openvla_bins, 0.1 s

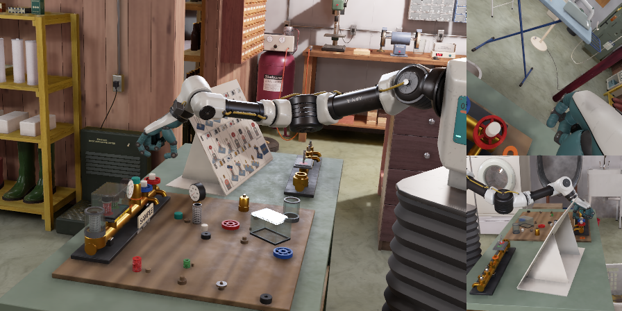R -212 10 1665, -4 96 28, -98 -10 20, 24, tips 16 20 107, 17 74 108, 6 44 74, -10 40 66, -22 39 59. Base. Camera 1482, 4 -96 -28

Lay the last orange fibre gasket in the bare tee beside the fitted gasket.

128 129 129 128 128 128 64 128 128 128 128 128 128 128 128 128 128 128 128 128 128 128 128 128 128
